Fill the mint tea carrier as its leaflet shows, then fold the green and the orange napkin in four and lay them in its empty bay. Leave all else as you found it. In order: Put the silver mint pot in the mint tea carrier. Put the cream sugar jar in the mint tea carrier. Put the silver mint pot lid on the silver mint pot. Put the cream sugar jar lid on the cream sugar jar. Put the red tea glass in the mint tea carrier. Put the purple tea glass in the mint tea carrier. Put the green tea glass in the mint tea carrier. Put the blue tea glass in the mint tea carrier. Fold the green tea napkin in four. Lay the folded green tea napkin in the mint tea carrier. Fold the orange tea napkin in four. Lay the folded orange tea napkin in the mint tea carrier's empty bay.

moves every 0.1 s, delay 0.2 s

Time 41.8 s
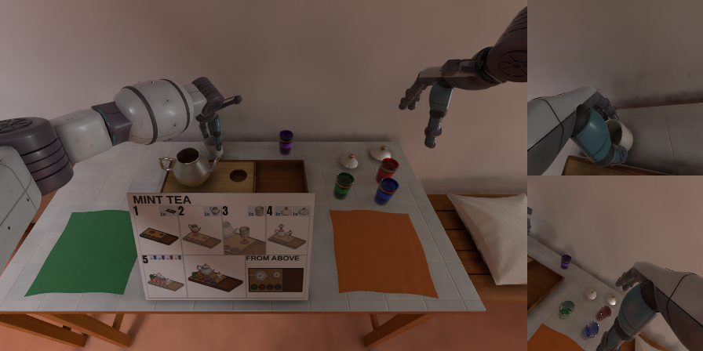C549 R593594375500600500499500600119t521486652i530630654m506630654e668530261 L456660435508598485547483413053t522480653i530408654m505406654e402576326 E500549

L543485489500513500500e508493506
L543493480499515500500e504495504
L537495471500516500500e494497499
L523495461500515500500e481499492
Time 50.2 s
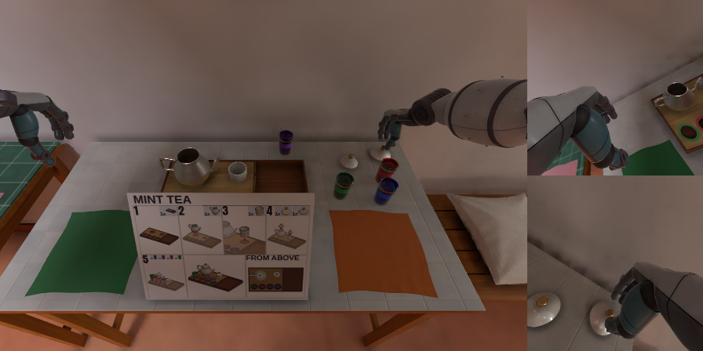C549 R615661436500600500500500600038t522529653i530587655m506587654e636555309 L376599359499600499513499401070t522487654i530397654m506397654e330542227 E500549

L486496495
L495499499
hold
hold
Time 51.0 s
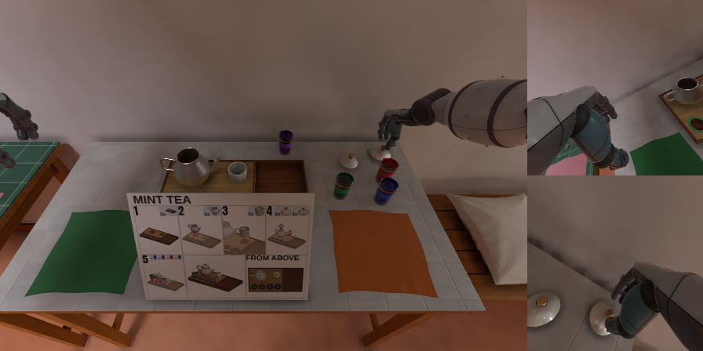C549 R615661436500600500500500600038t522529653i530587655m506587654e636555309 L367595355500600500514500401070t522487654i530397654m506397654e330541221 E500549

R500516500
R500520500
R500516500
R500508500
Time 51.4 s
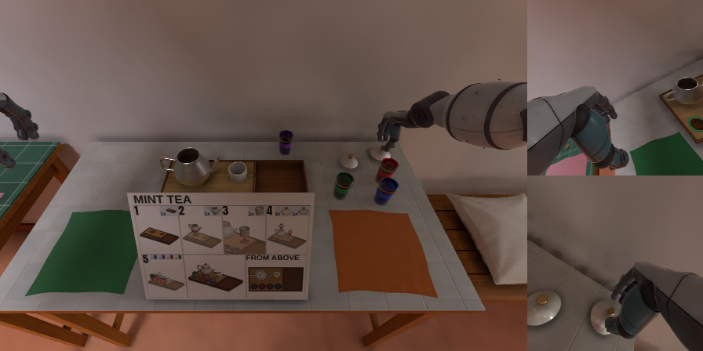C549 R615665435500600500500500600038t522529653i530587655m506588654e635558310 L367596355500600499514499401070t522487654i530397654m506397654e330541221 E500549

hold
hold
Rt500502500i500498500m500499500
Rt500505500i500495500m500495500
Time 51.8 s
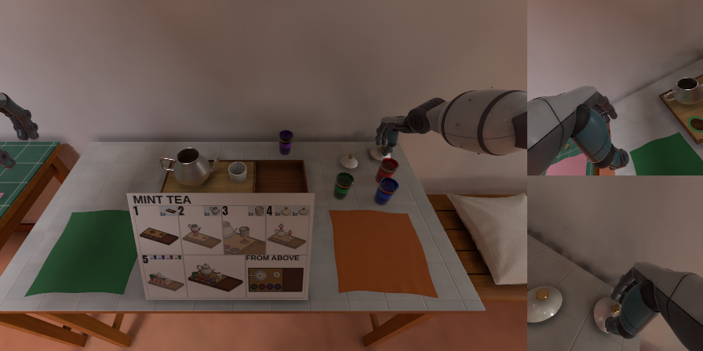C549 R616668435500600500500500600038t522529653i530587655m506588654e634559311 L367595355500600500514500401070t522487654i530397654m506397654e330541221 E500549

Ri500495500
Rt500505500i500494500m500495500
Rt500504500i500494500m500495500
R500500500t500504500i500494500m500495500
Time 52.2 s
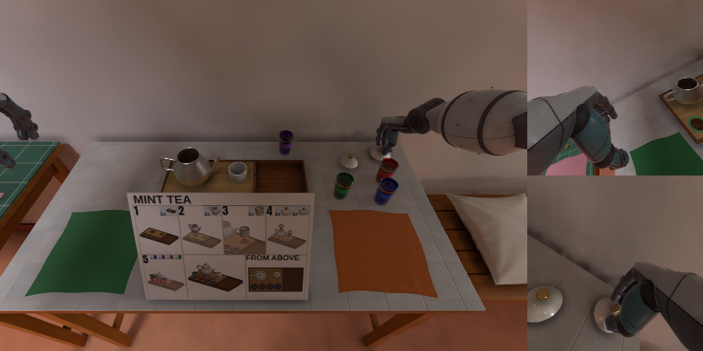C549 R615668435500600500500500600029t522533653i530582655m506583654e634559310 L367596355500600500514500401070t522487654i530397654m506397654e330541221 E500549

Rt499504500i500494500m500495500
Rt499504500i500494500m500495500
Rt500504500i500494500m500495500
Rt500505500i500494500m500495500
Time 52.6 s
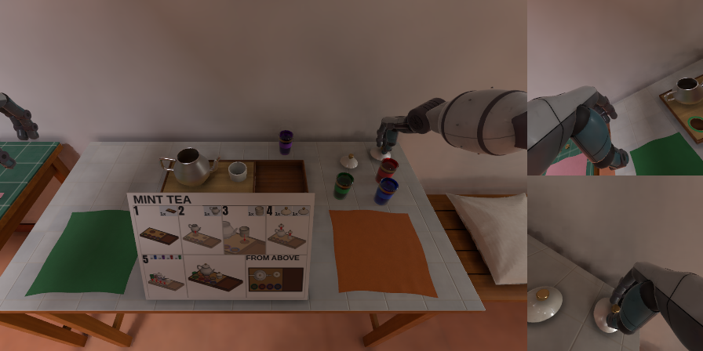C549 R616668435500600500500500600017t521538653i530575655m506577654e634559311 L367595355500600500514500401070t522487654i530397654m506397654e330541221 E500549

Rt500505500i500494500m500495500
Rt500500499i500499499m500495500
Rt500504498i500496498m500499499
Rt501512496i500493497m500498498
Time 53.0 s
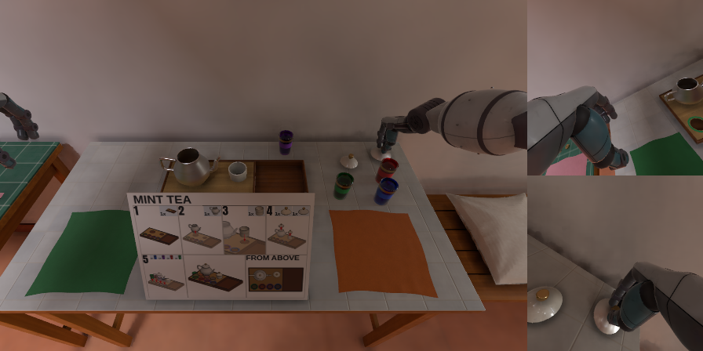C549 R615668436500600500500500600009t521541654i530569656m506572655e634559311 L367595355500600500514500401070t522487654i530397654m506397654e330541221 E500549

Rt501514496i500492497m500498498
hold
Rm500496498
Rm500495498
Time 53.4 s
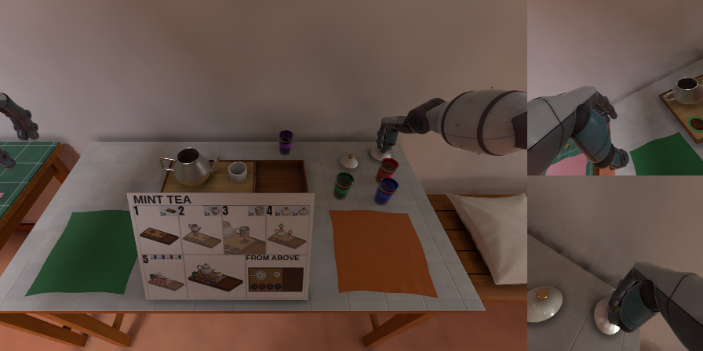C549 R615668435500600500500500600006t521543652i530567654m506572654e634559311 L367595355500600500514500401070t522487654i530397654m506397654e330541221 E500549

Rt502511497
R500498500t502511497m501494498
R499486500i499494498
R496471500t501512497m501494497e508480497
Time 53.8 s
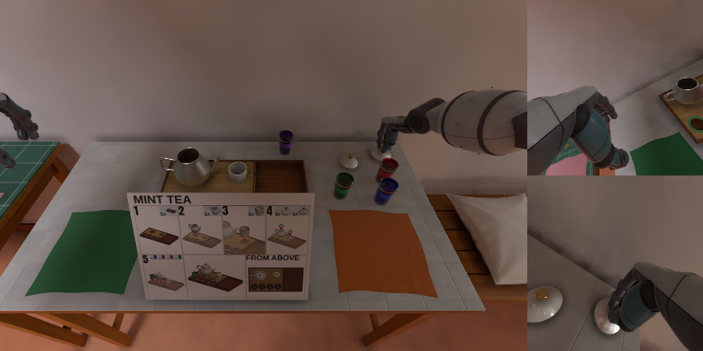C549 R615668435500600500500500600004t521544652i530566653m505572654e634559310 L367595355500600500514500401070t522487654i530397654m506397654e330541221 E500549

R486458498500499500500t501513496i499493498m501493497e510471495
R474455494t501514496e509471495
R461460493500499500500t501514495i500492497m501492496e505475496
R452470491500498500500t501515495i500491497m501491496e501480500
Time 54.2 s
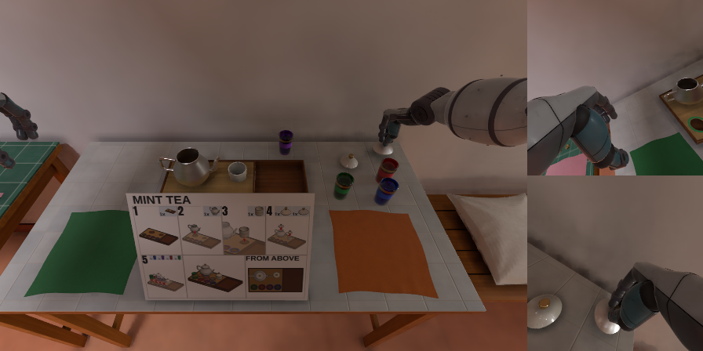C549 R611655434500600501499499600004t522545653i530566654m506573655e638549308 L367595354500600499514499401070t522487654i530397654m506397654e329541220 E500549

R447482489e496486504
R445488489499498500500i499492497e493490507
R444489491500498501500e490492509
R443493489e488495511
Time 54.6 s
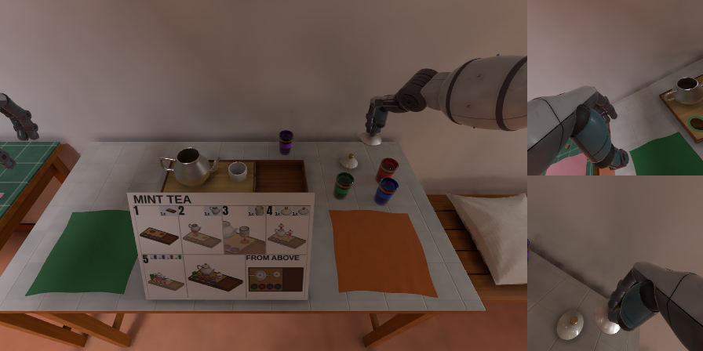C549 R591644430501600501497499600003t522545652i531564654m506573655e637542309 L367596355500600499514499401070t522487654i530397654m506397654e330541221 E500549

R443492489500498500500e487496512
R443491489e485496513
R442492489500498500500e482497514
R443491489e480496515
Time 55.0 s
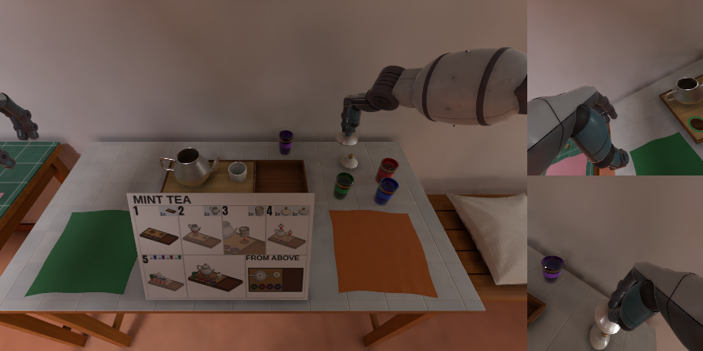C549 R568640425500600501494499600003t522545652i530564654m506573655e631540314 L367595355500600499514499401070t522487654i530397654m506397654e330541221 E500549

R443493488500498500500e478497516
R443493488e477498517
R444491489500498501500e475497517
R443492489e473497517
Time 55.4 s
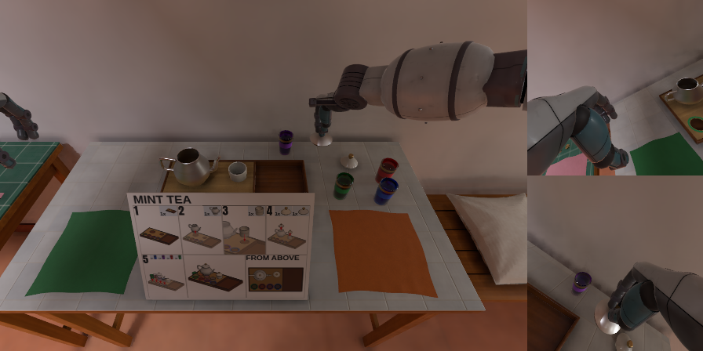C549 R543637420501600502492498600003t522545652i530564654m506573655e622539321 L367596355500600499514499401070t522487654i530397654m506397654e330541221 E500549

R443492489500499500500e470498518
R443493488500498500500e468499518
R443492489i499494497m500490495e467498517
R444491489500498500500e465497516
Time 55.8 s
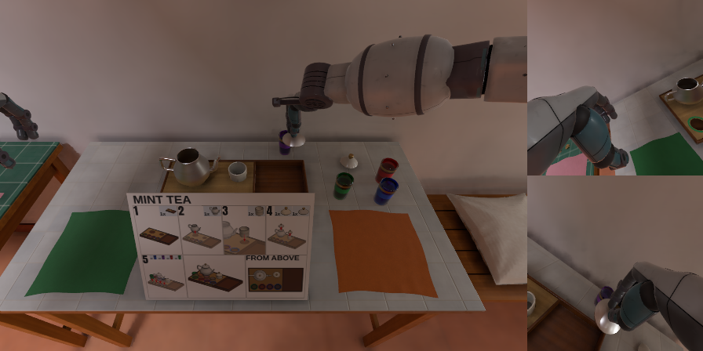C549 R519634415500600502490498600003t522545652i530564654m506573655e610538328 L367595354500600499514499401070t522487654i530397654m506397654e330541221 E500549

R443493488e463499515
R443492488500499500500e462499514
R443492489501499500500e460498514
R444493489501498500500e459499513
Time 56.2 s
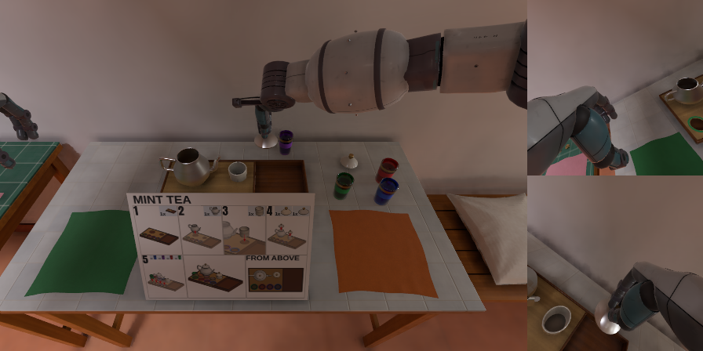C549 R495631410500600502488498599003t522545652i530565653m505572654e594538335 L367595355500600500514500401070t522487654i530397654m506397654e330541221 E500549

R443492488e458499511
R444490488500498500500e457499509
R443492488e455500507
R444494488501498500500e454501506
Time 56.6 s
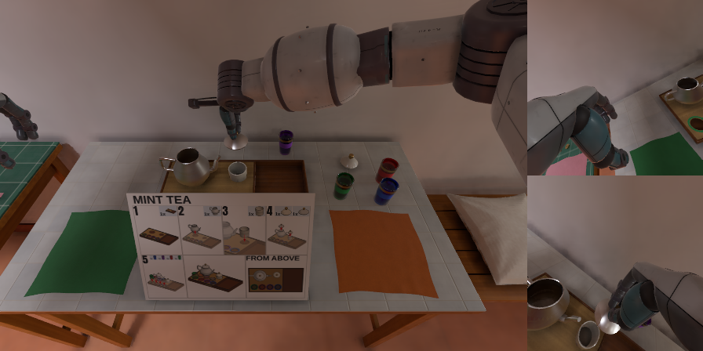C549 R471627405500600502486498599003t522545652i530565653m505572654e576537339 L367595354500600500514500401070t522487654i530397654m506397654e330541221 E500549

R443496488e453502504
R447500489501498501500e455505503
R458506492e464508501
R474511495
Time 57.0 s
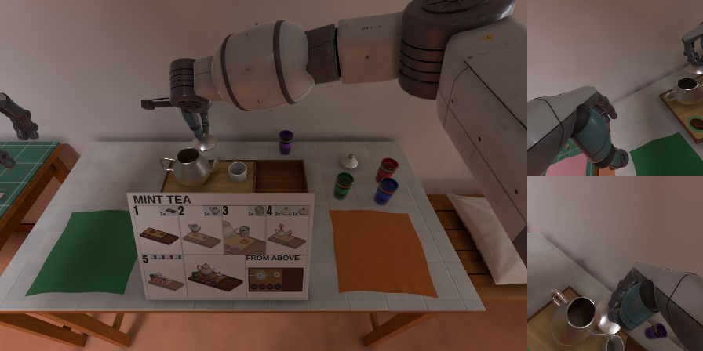C549 R448625400500600503484497599003t522545652i530565653m505572654e557538341 L367595355500600499514499401070t522487654i530397654m506397654e330541221 E500549

R489509497
R498504499
hold
R500500500
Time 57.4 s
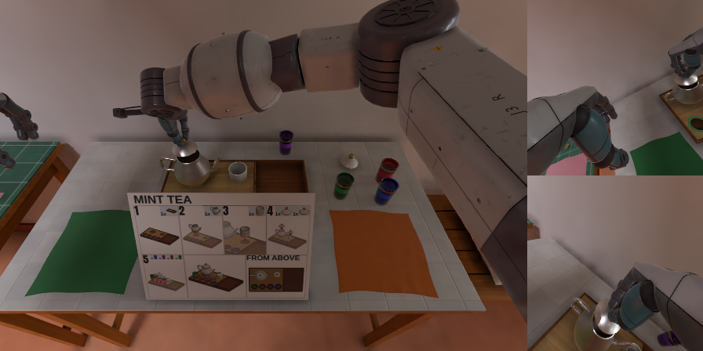C549 R438629398500600503483497598003t522545652i530565653m505572654e550541341 L367596355500600499514499401070t522487654i530397654m506397654e330541221 E500549

hold
Rt500515495i499494498m502489495
R500500500
R501502500
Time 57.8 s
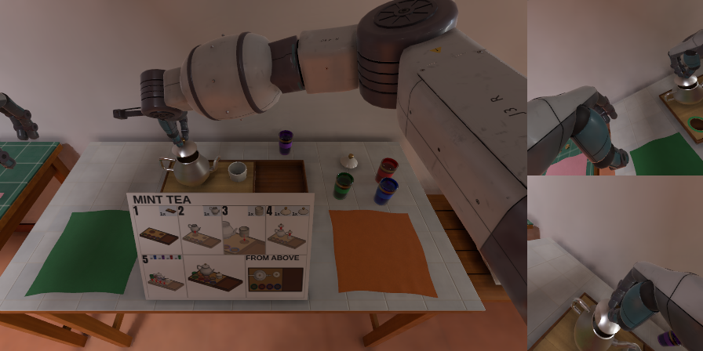C549 R438629398499600503483497598003t522545652i530565653m505572654e550541341 L367595355500600500514500401070t522487654i530397654m506397654e330541221 E500549

R503504499
R503505499500499500500m501490495
R502505499
R502505499
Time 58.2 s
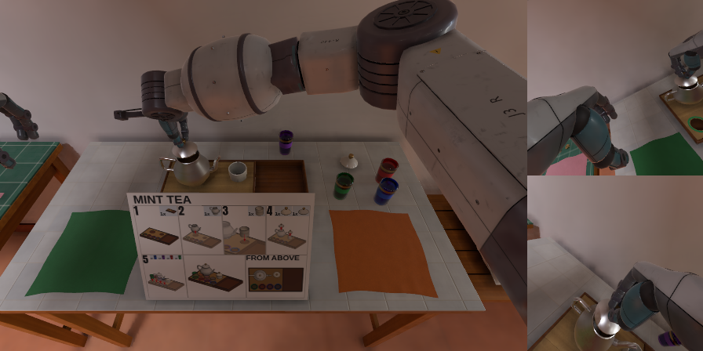C549 R438630398499600503482497598003t522545652i530565654m506572654e551542341 L367595355500600500514500401070t522487654i530397654m506397654e330541221 E500549

R502506499
R502506500
R501506500
R500505500
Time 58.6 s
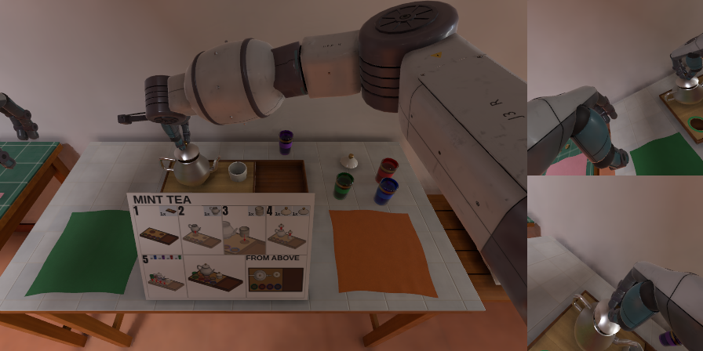C549 R439632398499600503482497598003t521545652i530565654m506573654e552544341 L367595355500600500514500401070t522487654i530397654m506397654e330541221 E500549

R500505500
R500505500
R500506500e498500500
R500506500
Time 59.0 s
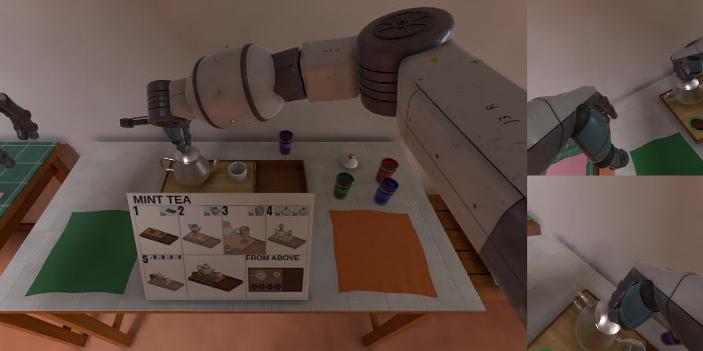C549 R439635398499600503482497598003t521545652i530565654m506573654e551545341 L367595355500600500514500401070t522487654i530397654m506397654e330541221 E500549

R500500500
hold
hold
hold
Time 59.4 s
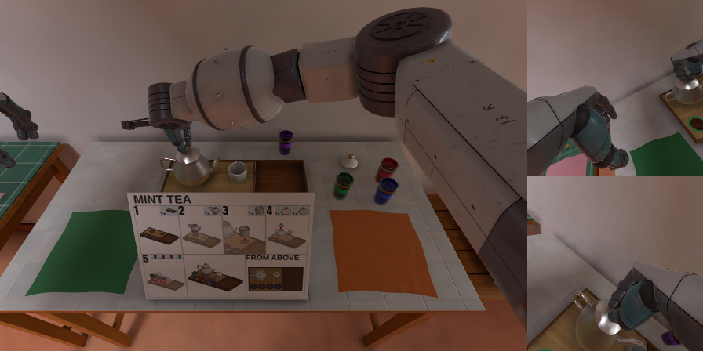C549 R439635398499600503482497598003t521545652i530564654m506573654e551545342 L367596355500600499514499401070t522487654i530397654m506397654e330541221 E500549

Ri500495498m500489495
hold
Rt500511497i500497499m501492497
Rt500503499i500499500m501498499
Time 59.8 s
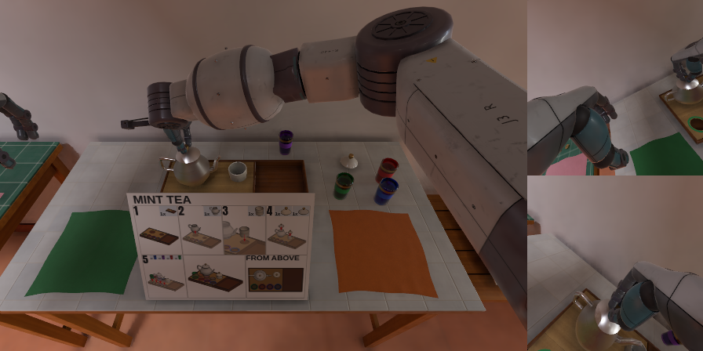C549 R439635398499600503482497598003t521545652i530564654m505573654e551545341 L367595355500600500514500401070t522487654i530397654m506397654e330541221 E500549

Rt500499500i499500500m501500500
Ri499501500m500501500
Rt500499500
Ri500502500m500501500
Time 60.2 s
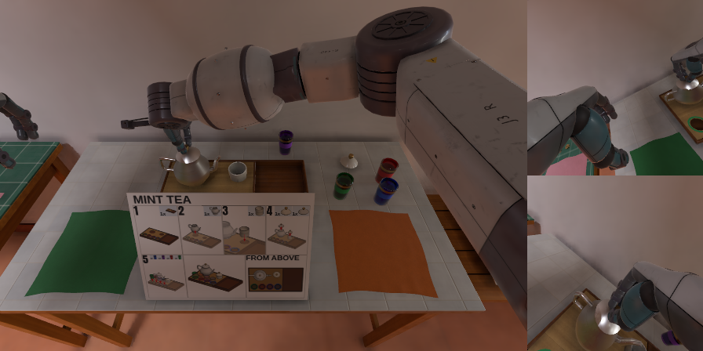C549 R439635398499600503482497598006t521543653i529565654m506575655e551545341 L367595355500600500514500401070t522487654i530397654m506397654e330541221 E500549

Rt500497500i500504500m500503499
Rt500492500i500511500m500507499
Rt500488500i500516500m500510500
Rt500492500i501516500m500507500
Rt500497500i501508500m500502500
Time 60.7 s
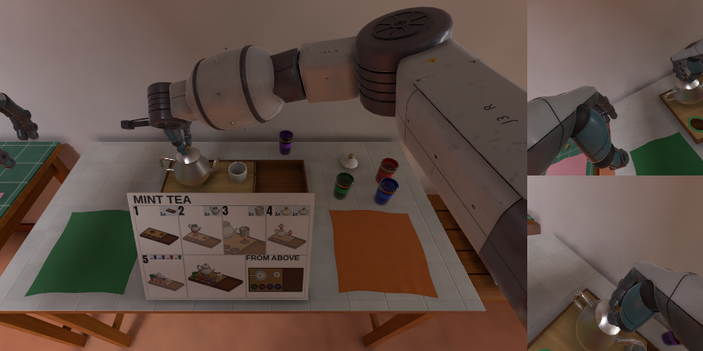C549 R439635398499600503482497598018t521538653i529572654m506580654e551545341 L367595355500600500514500401070t522487654i530397654m506397654e330541221 E500549

Ri500502501m500499500
hold
hold
R502499500
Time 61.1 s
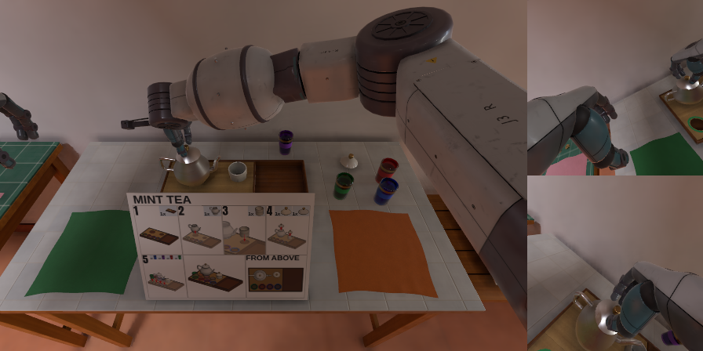C549 R439635398499600503482497598031t521533653i530584654m506584654e551545341 L367595355500600500514500401070t522487654i530397654m506397654e330541221 E500549

R510493501
R520488504t500498500i500502500m500502500
R536491507500502500500t500496500i500504500m500504500
R548500508499503500500
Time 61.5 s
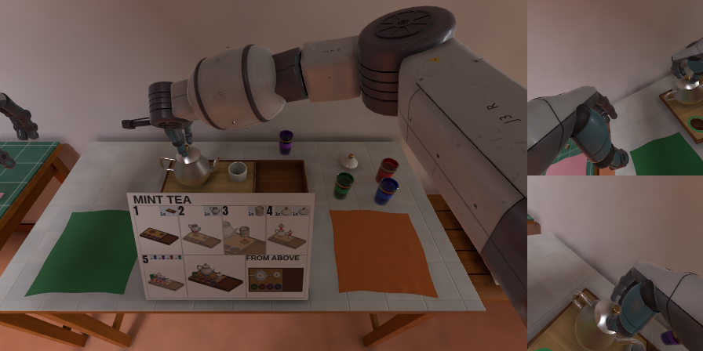C549 R442633398499600504482496598030t521533653i530583655m506584654e556543341 L367596355500600500514500401070t522487654i530397654m506397654e330541221 E500549

R554506509e543498497
R554509509499502500500e542497495
R553510509e541499493
R553511509499502499500e541502492
